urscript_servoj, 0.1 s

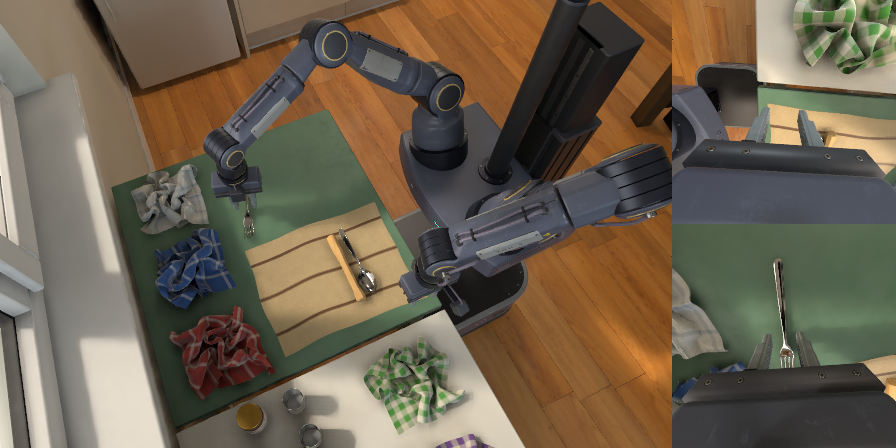R joints 0 52 11 61 -30 72 -54, 613 -185 833, 0 0 -100, -95 31 0, 34. L joints 13 7 16 120 -26 58 -73, 353 239 879, 0 0 -100, 100 -3 0, 40. Torso joints 406. Base. Camera 651 490 1867, -19 -44 -88, -90 44 -3
servoj([0.0066, 0.9072, 0.1962, 1.0675, -0.5263, 1.2611, -0.9509]) # right
rq_move(176) # right
servoj([0.2195, 0.1196, 0.2878, 2.0886, -0.4538, 1.0080, -1.2758]) # left
rq_move(163) # left
set_torso([0.406])
set_base([0.000, 0.000, 0.0000])

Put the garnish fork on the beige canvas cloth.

servoj([0.0117, 0.9217, 0.1911, 1.0785, -0.5295, 1.2359, -0.9417]) # right
rq_move(196) # right
